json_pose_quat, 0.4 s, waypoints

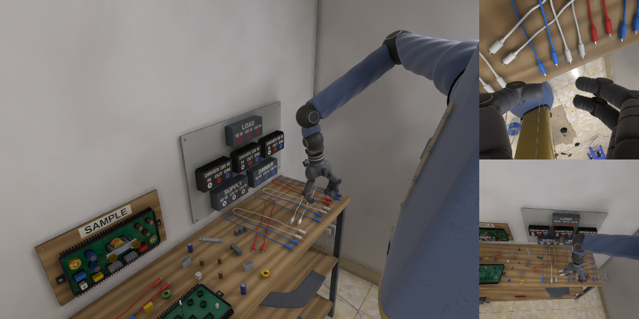R 516 -446 108, -15 -11 -98, -44 -88 17, 44, tips 0 -34 159, 15 32 160, -15 32 160. Base. Camera 113 538 750, 60 -70 -40, -77 -63 -6
{"arm": {"position": [0.516, -0.446, 0.108], "rotation": [0.073, 0.968, -0.233, -0.062], "gripper": 0.044, "thumb": [0.000, -0.034, 0.159], "index": [0.015, 0.032, 0.160], "middle": [-0.015, 0.032, 0.160]}, "base": [0.000, 0.000, 0.000]}

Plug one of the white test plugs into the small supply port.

{"arm": {"position": [0.507, -0.498, 0.089], "rotation": [0.108, 0.993, -0.030, -0.039], "index": [0.015, 0.033, 0.160], "middle": [-0.015, 0.033, 0.160]}}
